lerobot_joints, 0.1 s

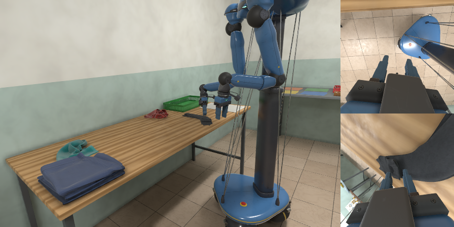R joints 34 -16 95 29 -96 -30, 293 -229 60, 5 55 -83, -8 -83 -55, 30. L joints 11 -28 128 7 -98 -64, 273 225 161, 7 -11 -99, -81 -58 1, 45. Torso joints 836. Base. Camera 565 1399 505, 1 -97 -26, -100 1 -5
{"right_j1.pos": 33.9, "right_j2.pos": -15.7, "right_j3.pos": 95.1, "right_j4.pos": 29.2, "right_j5.pos": -96.1, "right_j6.pos": -29.5, "right_grip.pos": 32, "left_j1.pos": 10.5, "left_j2.pos": -28.1, "left_j3.pos": 128.4, "left_j4.pos": 6.8, "left_j5.pos": -97.6, "left_j6.pos": -63.9, "left_grip.pos": 48, "t1.pos": 836.3, "forward.pos": 0.0, "left.pos": 0.0, "turn_left.pos": 0.0}

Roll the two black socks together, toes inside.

{"right_j1.pos": 27.0, "right_j2.pos": -17.9, "right_j3.pos": 99.6, "right_j4.pos": 24.3, "right_j5.pos": -91.8, "right_j6.pos": -22.8, "right_grip.pos": 32, "left_j1.pos": 10.6, "left_j2.pos": -28.2, "left_j3.pos": 128.4, "left_j4.pos": 6.8, "left_j5.pos": -97.5, "left_j6.pos": -64.0, "left_grip.pos": 48, "t1.pos": 836.3, "forward.pos": -0.1, "left.pos": 0.0, "turn_left.pos": 0.0}
